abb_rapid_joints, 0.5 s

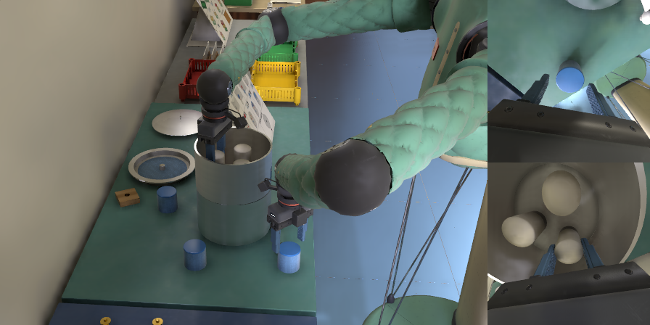R joints 74 23 -85 102 -105 92 -81, 713 63 217, 0 0 -100, 35 94 0, 46. L joints 92 53 -130 130 64 -61 -146, 514 234 82, 0 0 -100, -77 -64 0, 72. Torso joints 732. Base. Camera 550 1469 1058, 5 -85 -52, -100 -6 0
T_ROB_R: MoveAbsJ [74.1,23.1,-84.7,102.0,-104.9,91.6,-81.4], vmax, fine, tool0;
T_ROB_R: g_MoveTo 46.4;
T_ROB_L: MoveAbsJ [92.3,52.6,-129.7,130.0,63.6,-60.7,-146.5], vmax, fine, tool0;
T_ROB_L: g_MoveTo 72.5;
Set_torso [732.1];
Set_base [0.0,0.0,0.0];

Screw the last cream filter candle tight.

T_ROB_R: MoveAbsJ [69.8,22.7,-79.8,102.4,-109.0,95.3,-25.5], vmax, fine, tool0;
T_ROB_R: g_MoveTo 36.3;
Set_base [-0.1,0.0,0.0];
